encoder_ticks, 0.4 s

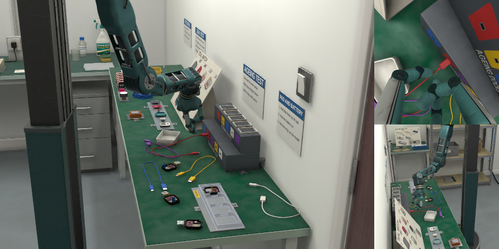R joints -49 14 73 32 -67 92, 351 359 71, 28 6 -96, 55 -83 10, 22, tips 0 -19 146, -18 -11 99, -16 9 152. Torso joints 836. Base. Camera 294 -1477 775, 1 94 -35, 100 -1 1
1488,2209,2878,2411,1285,3097,22,0,-19,146,-18,-11,99,-16,9,152,836,0,0,2048

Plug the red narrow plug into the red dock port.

1465,2131,3010,2344,1210,3151,22,0,-19,146,-19,-11,99,-16,9,152,836,0,0,2048
